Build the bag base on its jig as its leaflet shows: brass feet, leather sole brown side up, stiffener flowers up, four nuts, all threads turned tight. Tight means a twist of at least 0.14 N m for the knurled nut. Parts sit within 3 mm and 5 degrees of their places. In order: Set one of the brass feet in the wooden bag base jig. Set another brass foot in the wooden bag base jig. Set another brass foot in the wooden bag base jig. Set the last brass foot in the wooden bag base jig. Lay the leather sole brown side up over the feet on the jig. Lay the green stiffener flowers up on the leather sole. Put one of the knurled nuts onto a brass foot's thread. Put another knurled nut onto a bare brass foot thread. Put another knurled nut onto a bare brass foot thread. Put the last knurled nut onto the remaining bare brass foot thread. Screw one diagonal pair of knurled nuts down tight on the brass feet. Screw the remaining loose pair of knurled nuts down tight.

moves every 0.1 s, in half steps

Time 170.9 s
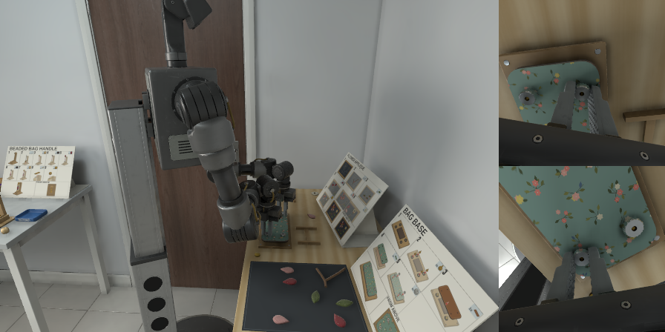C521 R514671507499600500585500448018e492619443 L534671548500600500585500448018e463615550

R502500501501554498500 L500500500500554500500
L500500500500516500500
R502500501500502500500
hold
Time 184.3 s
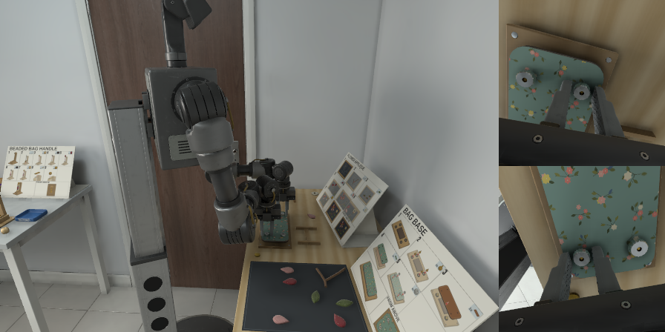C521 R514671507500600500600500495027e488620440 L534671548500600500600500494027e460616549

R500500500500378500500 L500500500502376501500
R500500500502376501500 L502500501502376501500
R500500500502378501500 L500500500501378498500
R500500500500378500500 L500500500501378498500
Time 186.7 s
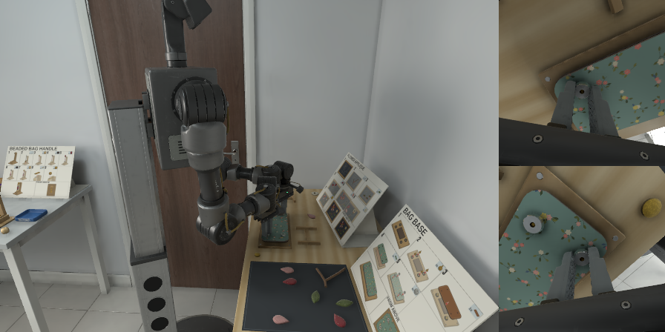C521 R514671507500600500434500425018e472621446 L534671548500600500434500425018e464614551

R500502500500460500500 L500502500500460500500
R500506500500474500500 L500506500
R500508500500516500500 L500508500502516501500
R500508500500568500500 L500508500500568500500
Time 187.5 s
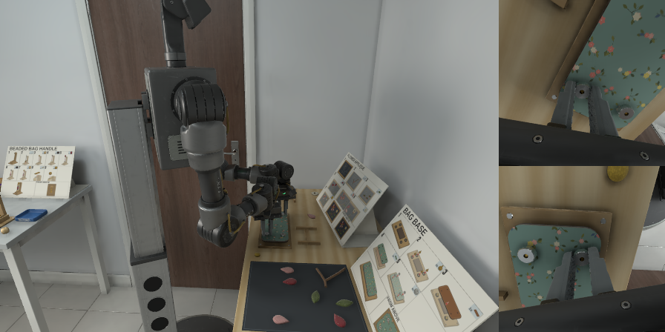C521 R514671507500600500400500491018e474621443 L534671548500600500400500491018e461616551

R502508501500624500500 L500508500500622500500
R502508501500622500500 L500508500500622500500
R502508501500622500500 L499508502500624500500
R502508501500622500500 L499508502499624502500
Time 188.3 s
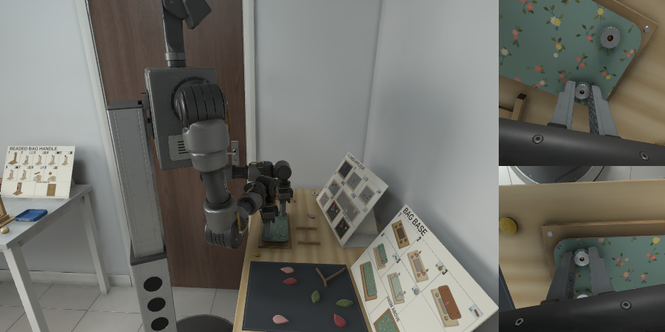C521 R514671508500600500500500600018e479621439 L534671548501600500501500600018e456617550

R503508500500624500500 L499508502500624503500
R503508500498624499500 L499508502499622502500
R501508498498624499500 L499508502500622500500
R501508498500622500500 L499508502502622501500
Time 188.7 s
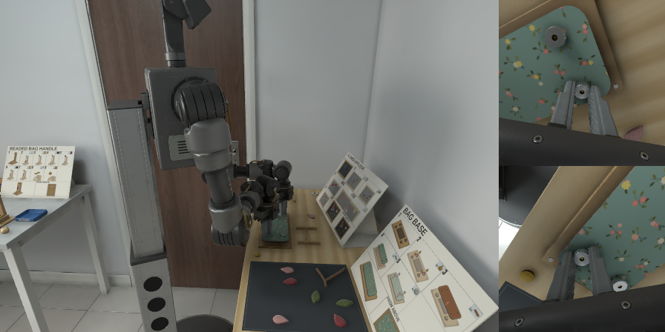C521 R514671508500600500574500567018e484621439 L534671548501600500574500567018e458617550

R501508498500622500500 L499508502502624501500
R501508498500624500500 L499508502500624500500
R501508498499610502500 L499508502500608500500
R501508498499586502500 L499508502500584500500
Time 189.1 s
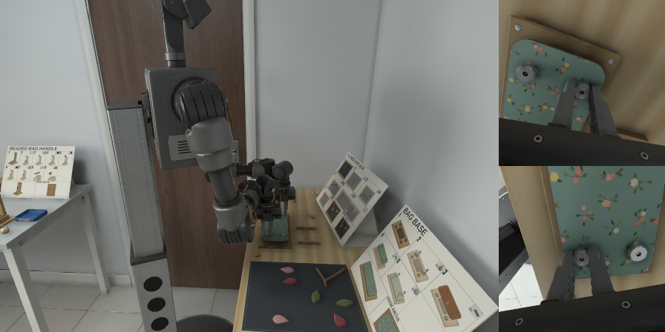C521 R514671508500600501600500496018e488620441 L534671548501600500600499496018e460616550

R501508498497558500500 L499508502502558501500
R501508498498536499500 L499508502502536501500
R501508498500520500500 L499508502499520502500
R501508498500510500500 L499508502499510502500
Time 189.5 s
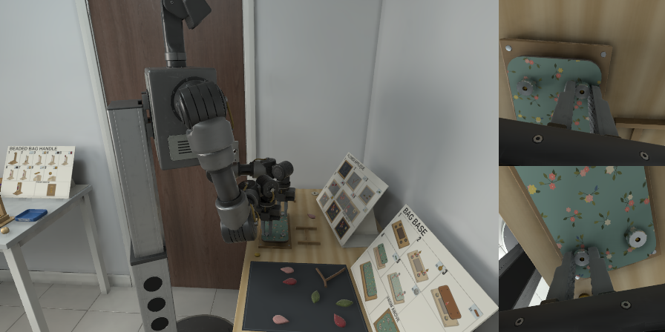C521 R514671508500600500597500475018e490619442 L534671548500600500597500475018e462615550

hold
hold
R500506497500524500500 L499506502500522500500
R500506497500542500500 L499506502500542500500
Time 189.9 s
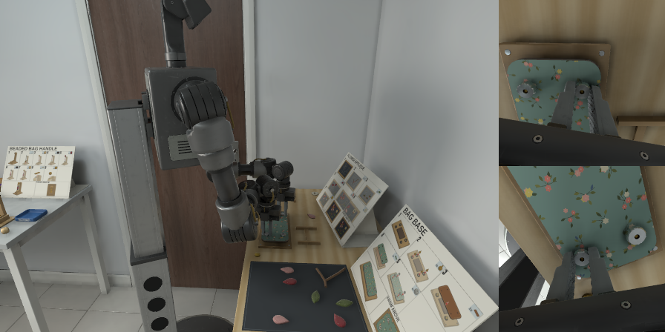C521 R514671508500600501594500466018e490619442 L534671548501600500594499466018e462615550

R500506497499542502500 L499506502502544501500
R500506497499530502500 L499506502502530501500
L499506502500516500500
R501506498500508500500
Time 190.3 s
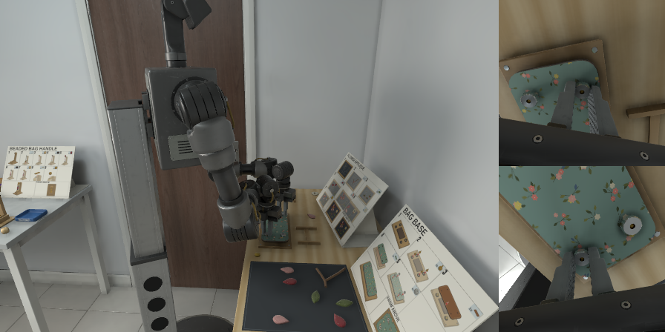C521 R514671508500600500587500451018e491619443 L534671548500600500587500450018e463615550

hold
hold
R501506498500524500500 L499506502500524500500
R501506498500544500500 L499506502500542500500
R501506498497544500500 L499506502500544503500
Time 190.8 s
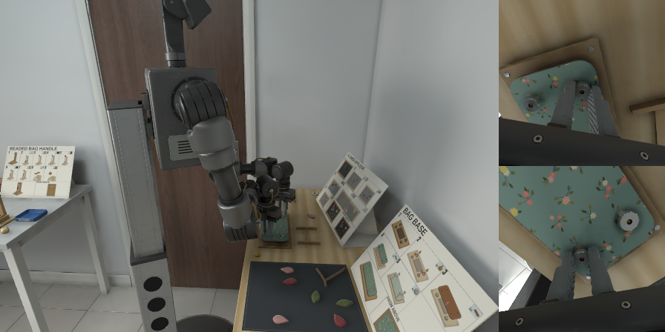C521 R514671508500600501580500440018e492619443 L534671548501600500580499439018e464614550

R501506498497532500500 L499506502500530503500
L499506502500518500500
hold
R500506497500504500500
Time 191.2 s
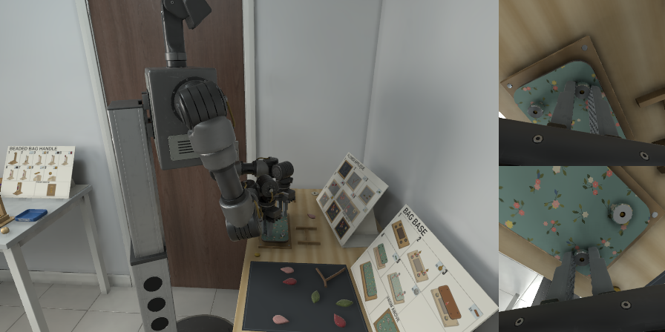C521 R514671508500600500571500430018e493618444 L534671548501600500571500430018e465614551

hold
hold
R500506497500504500510 L499506502502502501510
R500506497500502500509 L499506502502502501509
hold
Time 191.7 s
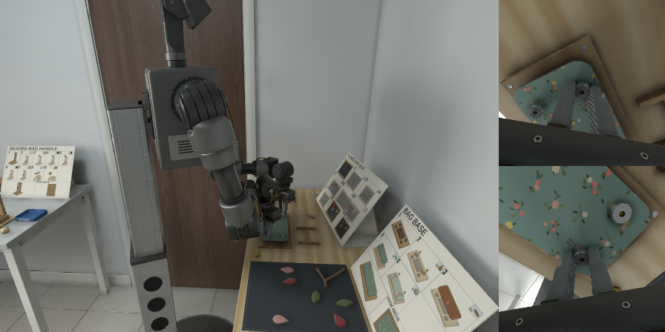C521 R514672508500600500571500429022e493618444 L534671548500600501571500430019e465614551

hold
hold
R500500500500502500500
Le491502498
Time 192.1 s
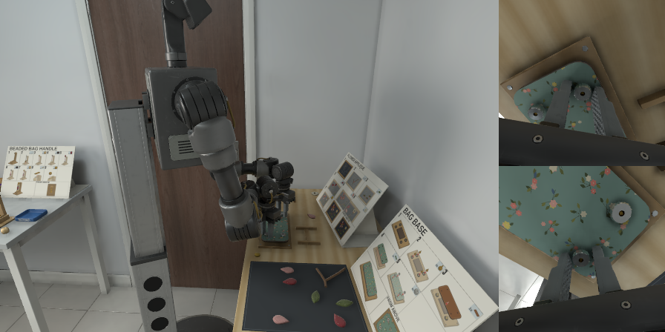C521 R514672507500600500570500429027e492619444 L534672548500600501570500429027e465614551

Le484506495
L500500500e479508494
Le479508494
hold
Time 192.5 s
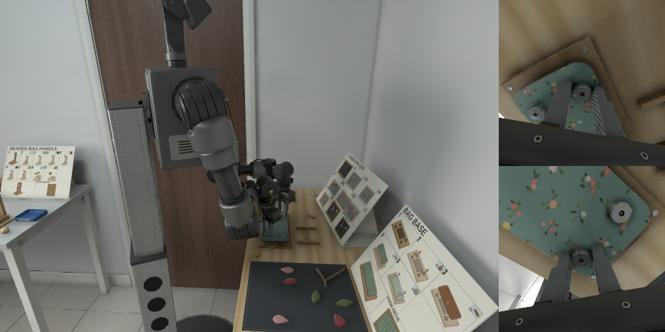C521 R514672507500600500570500429027e492618444 L534672548500600500570500429027e462615550

Le481506498
hold
R501484498500498500500 L500486503501498498500
R502466497501496498504 L501466508502494497504e490504490
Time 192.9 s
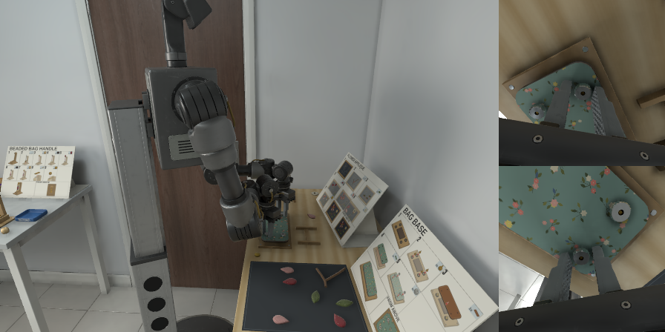C521 R514671507500600500570500429027e493618443 L534671549500600501571500429027e459616550

R512460481505480491500 L507460523506482489500e481508508
R520466465510464485507 L514466544513466480507
R524474453510452480500 L516472561517454472500
R524474453509450476503 L515474565515452471504
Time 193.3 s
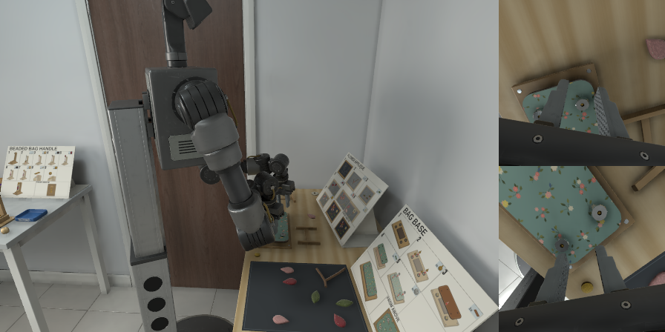C521 R518664502509599506583496445034e501617432 L537664556511599509583496445034e455618556

R524474453507448475500 L516474566512452469500
R526474454505450474503 L519474566510454467500
R525478456503454477500 L517476559508458468500
R520480462502460478500 L514478550505464471500
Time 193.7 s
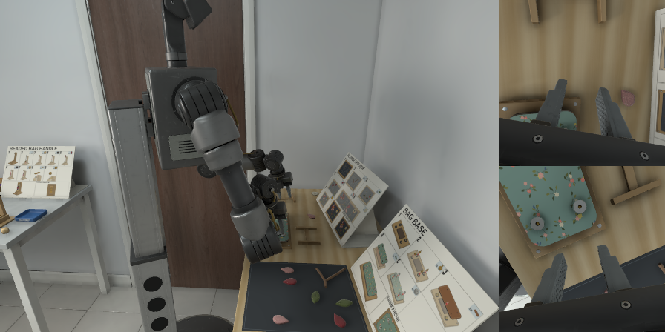C521 R523659492522596515595482476040e505615416 L540659569527594522594479473038e450617573

R511486476501476486500 L508486532503476480500
R506494489501490493500 L503494515502490491503
hold
R500502500
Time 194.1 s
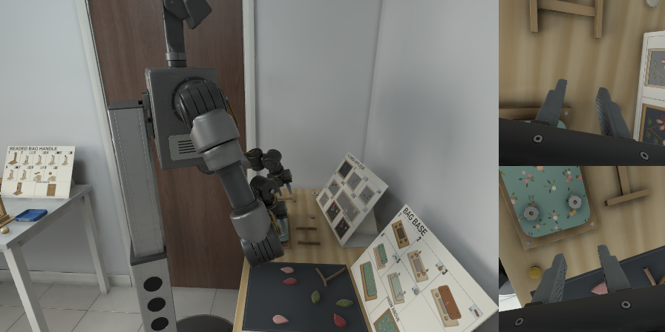C521 R524657489527595518596475487040e505614410 L541657573533591527594471482041e449615580

hold
hold
hold
L486506486493496505497
L471512469487492510494
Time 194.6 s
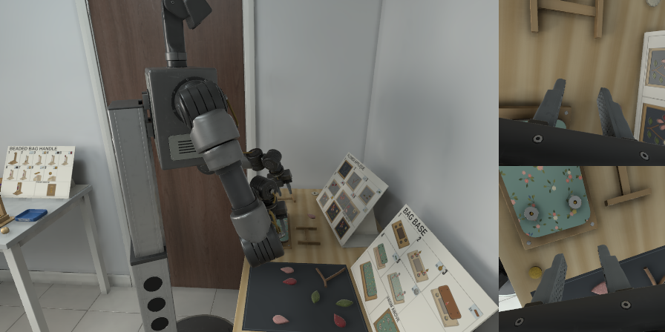C521 R524657489527595518596475487040e505614410 L540657573532591526595472483041e449615579

L453518450480486515500
L443520443477482520496
L438524436474480523500
L437524435476480524496
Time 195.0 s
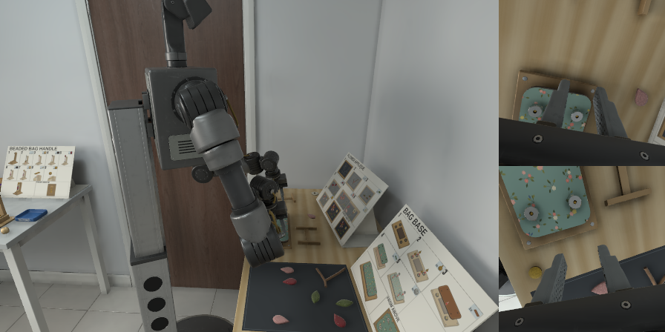C521 R524657489527595518596475487040e505614410 L530661562517598514599483498031e444620562

L438522436477478525500
L443522443480480522500
L460524461485486516500
L479528478493494509500
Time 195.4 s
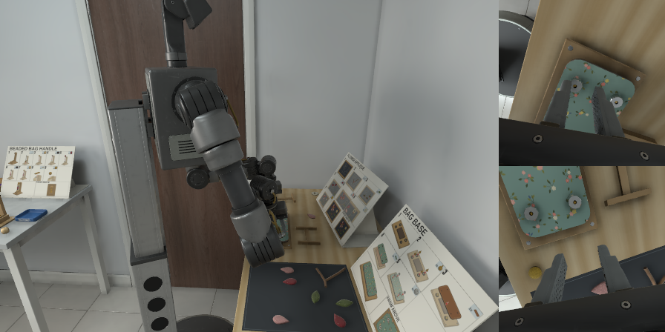C521 R524657489527595518596475487040e505614410 L519666551502600501599498512027e441621549

L492530494
L498528499
L499518502
L500506500
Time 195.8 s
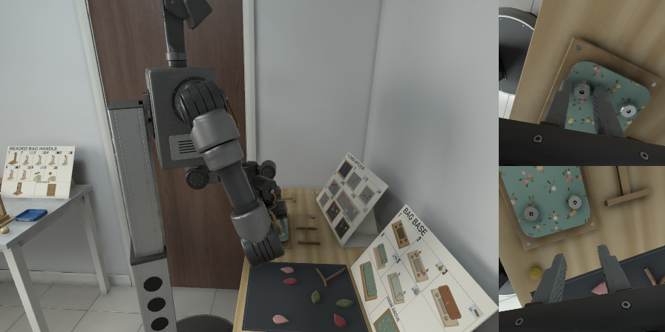C521 R524657489527595518596475487040e505614410 L518671550500600500599500512027e440621549

hold
hold
hold
hold
L499498502500498500473
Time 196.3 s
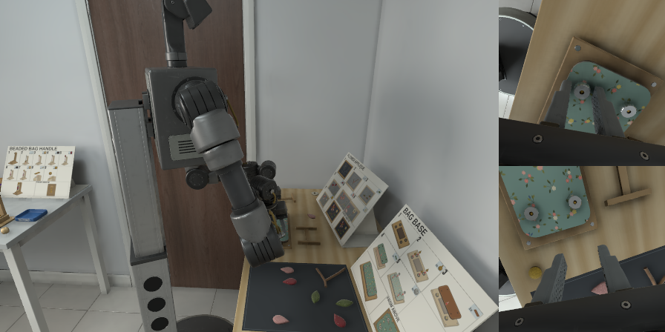C521 R524657489527595518596475487040e505614410 L518671550500600500599500512027e440621549

hold
L500498500500500500500
hold
L500500500500502500500
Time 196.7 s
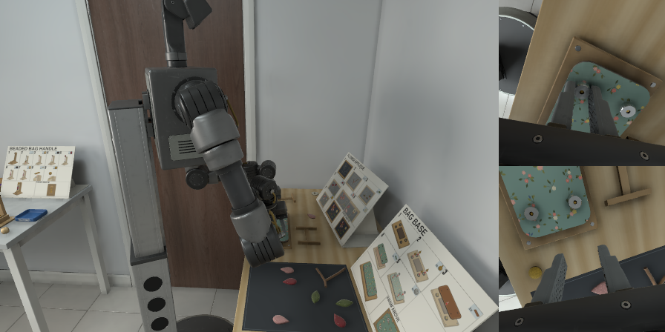C521 R524657489527595518596475487040e505614410 L518671550500600500599500513018e440621549

L500504500500508500500
L500506500500518500500
L500508500500538500500
L500506500500556500500
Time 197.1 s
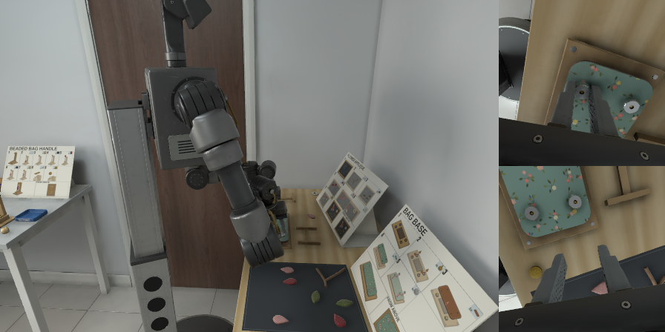C521 R524657489527595518596475487040e505614410 L518671550500600500600500501018e441621549

L500506500500552500500
L500506500500534500500
L500506500500518500500
hold
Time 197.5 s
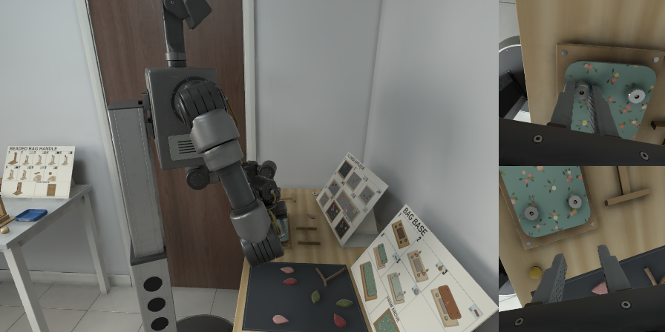C521 R524657489527595518596475487040e505614410 L518671550500600500597500476018e441621548

hold
L500506500499522502500
L500506500499542502500
L500506500500544500500
